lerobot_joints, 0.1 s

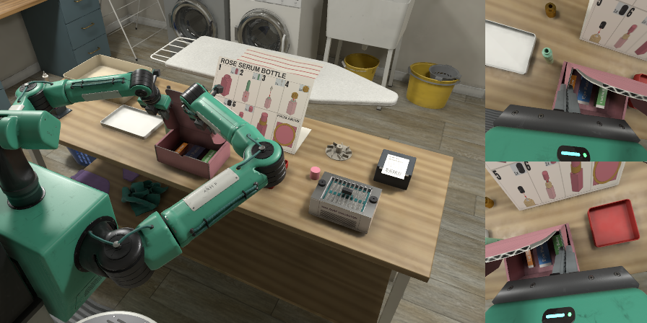R joints 104 29 -96 94 -103 79 70, 699 -106 178, 45 -1 -89, -6 -100 -3, 2. L joints 95 28 -84 93 70 -87 69, 698 101 177, 45 1 -89, 8 -100 3, 2. Torso joints 516. Base. Camera -312 -745 1045, 68 35 -65, 46 -89 -1
{"right_j1.pos": 103.9, "right_j2.pos": 29.3, "right_j3.pos": -95.7, "right_j4.pos": 93.6, "right_j5.pos": -102.6, "right_j6.pos": 79.0, "right_j7.pos": 70.1, "right_grip.pos": 2, "left_j1.pos": 95.0, "left_j2.pos": 28.4, "left_j3.pos": -83.5, "left_j4.pos": 93.3, "left_j5.pos": 70.4, "left_j6.pos": -87.4, "left_j7.pos": 68.9, "left_grip.pos": 2, "t1.pos": 515.8, "forward.pos": 0.0, "left.pos": 0.0, "turn_left.pos": 0.0}

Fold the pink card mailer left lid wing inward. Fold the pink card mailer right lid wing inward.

{"right_j1.pos": 103.6, "right_j2.pos": 31.7, "right_j3.pos": -98.8, "right_j4.pos": 102.4, "right_j5.pos": -113.3, "right_j6.pos": 75.2, "right_j7.pos": 80.0, "right_grip.pos": 0, "left_j1.pos": 93.1, "left_j2.pos": 31.4, "left_j3.pos": -85.4, "left_j4.pos": 102.1, "left_j5.pos": 60.5, "left_j6.pos": -83.9, "left_j7.pos": 76.3, "left_grip.pos": 0, "t1.pos": 516.7, "forward.pos": 0.2, "left.pos": -0.2, "turn_left.pos": 0.0}
